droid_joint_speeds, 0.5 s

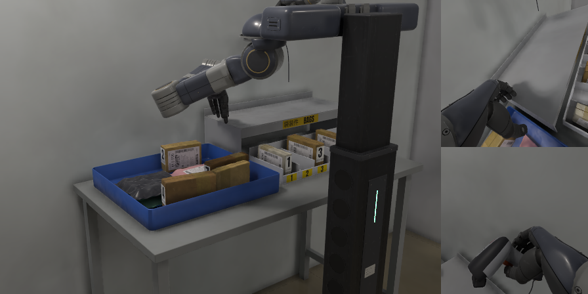R joints 50 79 -26 89 72 -89 11, 555 -278 1336, 33 32 -89, 89 20 40, 37, tips 15 17 124, 21 69 125, 4 70 125, -13 69 122, -28 67 109. L joints 36 66 -84 94 60 -58 25, 512 21 1001, -8 -14 -99, -81 58 -2, 66, tips 15 -6 125, 21 -87 125, 4 -88 125, -13 -87 122, -27 -90 109. Torso joints 661. Base. Camera -962 1107 1461, 77 -56 -30, -59 -81 -1

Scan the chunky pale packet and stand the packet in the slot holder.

[0.00, -0.01, 0.00, 0.00, 0.00, 0.00, 0.00, 0.76, 0.000, 0.000, 0.000, 0.000, 0.000, 0.000, 0.000, 0.000, 0.000, 0.000, 0.000, 0.000, 0.000, 0.000, 0.000, 0.46, -0.15, 0.08, -0.33, 0.23, 0.15, -0.21, 0.31, 0.000, 0.000, 0.000, 0.000, 0.000, 0.000, 0.000, 0.000, 0.000, 0.000, 0.000, 0.000, 0.000, 0.000, 0.000, 0.002, 0.000, 0.000, 0.000]
